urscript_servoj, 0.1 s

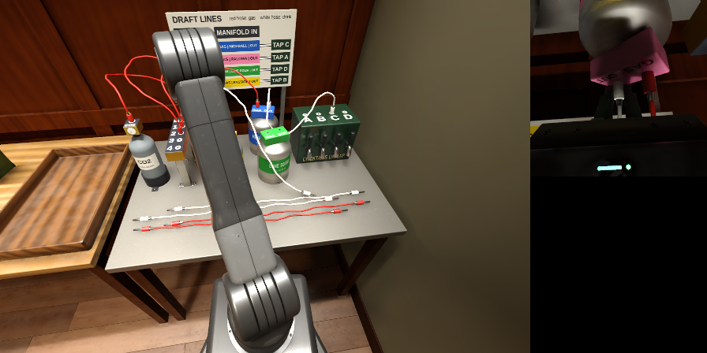R joints -22 48 66 -31 23 40, 807 188 235, 72 7 -69, -10 100 0, 15. Torso joints 403. Base. Head -2 45. Camera -86 -2 697, 71 -3 -71, -4 -100 0
servoj([-0.3784, 0.8403, 1.1600, -0.5329, 0.4079, 0.6947])
rq_move(221)
set_torso([0.403])
set_base([0.000, 0.000, 0.0000])
set_head([-0.0431, 0.7856])

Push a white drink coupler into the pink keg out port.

servoj([-0.3791, 0.8374, 1.1628, -0.5332, 0.4097, 0.6949])
rq_move(196)
set_base([0.000, 0.000, 0.0002])
